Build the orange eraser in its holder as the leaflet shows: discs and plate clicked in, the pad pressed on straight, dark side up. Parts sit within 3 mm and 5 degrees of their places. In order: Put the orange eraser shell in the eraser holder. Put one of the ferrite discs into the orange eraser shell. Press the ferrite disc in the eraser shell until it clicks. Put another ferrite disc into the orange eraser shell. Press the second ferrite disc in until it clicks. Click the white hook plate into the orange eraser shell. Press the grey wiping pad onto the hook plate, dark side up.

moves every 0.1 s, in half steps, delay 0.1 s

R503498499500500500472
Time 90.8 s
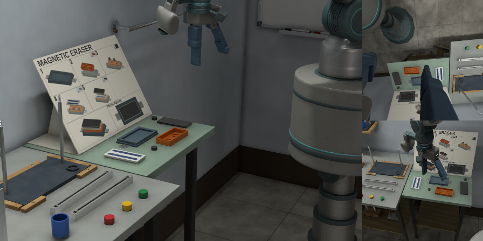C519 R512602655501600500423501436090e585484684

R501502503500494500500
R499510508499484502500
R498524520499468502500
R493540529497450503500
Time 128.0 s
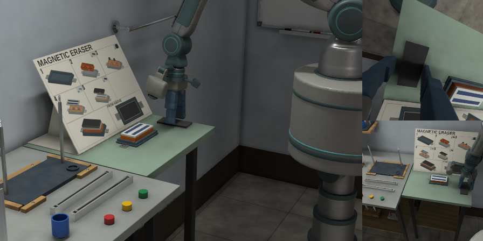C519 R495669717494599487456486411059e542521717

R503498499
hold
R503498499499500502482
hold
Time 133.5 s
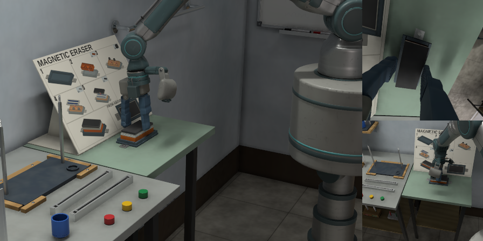C519 R475662686513599493587485453056e535532695

R527418488
R543408478500500500533
R555418471
R552442475
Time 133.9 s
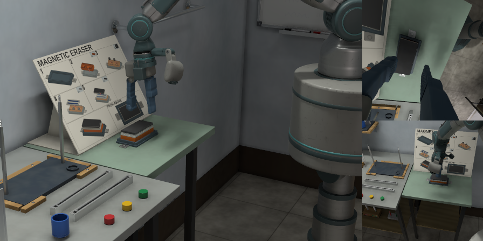C519 R481646683513599493587486453059e542519694

R538462480
R520480490
R510490495
hold
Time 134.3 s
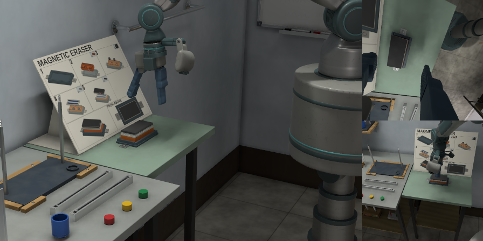C519 R487639680513599494587486453089e549511692

hold
hold
hold
hold
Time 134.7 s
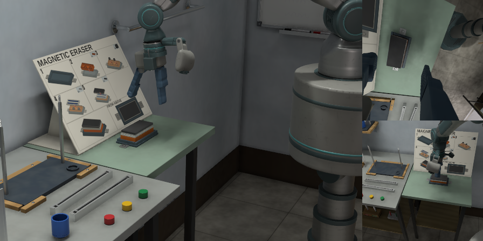C519 R487639679513599493587485453089e549510692

hold
hold
hold
hold
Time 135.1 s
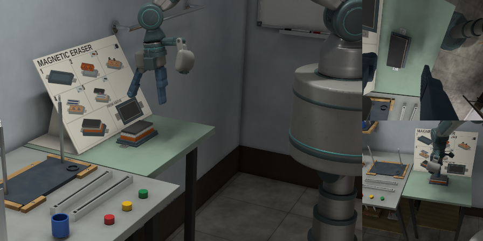C519 R487639679513599493587485453089e549510692

done
